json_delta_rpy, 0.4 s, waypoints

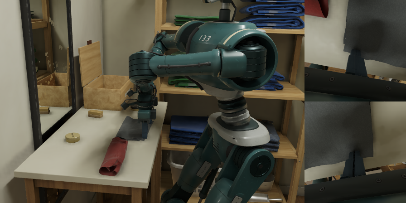R 222 -295 15, -9 3 -100, -36 -93 1, 1. L 275 -140 14, -1 0 -100, -31 -95 1, 0. Base. Camera 527 1045 542, -22 -93 -30, -97 22 2

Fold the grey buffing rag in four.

{"right": {"position": {"x": -2.2, "y": -1.9, "z": 5.4}, "rotation": {"roll": -0.7, "pitch": -1.6, "yaw": 0.0}, "grip": 0.21}, "left": {"position": {"x": 0.0, "y": -0.6, "z": 6.4}, "rotation": {"roll": 0.0, "pitch": 0.1, "yaw": -0.2}, "grip": 0.21}}
